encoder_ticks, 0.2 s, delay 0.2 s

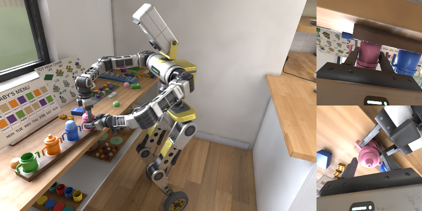R joints 85 15 -89 73 84 -89 -131, 513 -47 101, 1 -1 -100, -16 99 -1, 71. L joints 76 28 -117 99 147 30 117, 507 -40 56, 63 -70 -33, 74 67 0, 57. Torso joints 392. Base. Camera 594 1018 734, -39 -78 -48, -90 43 4
3011,2217,1041,2879,3005,1041,561,71,2917,2365,721,3175,3721,2392,3374,57,392,0,0,2048

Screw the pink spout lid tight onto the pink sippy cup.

3011,2217,1041,2879,3005,1041,560,51,2916,2365,721,3175,3720,2392,3374,47,392,0,0,2048
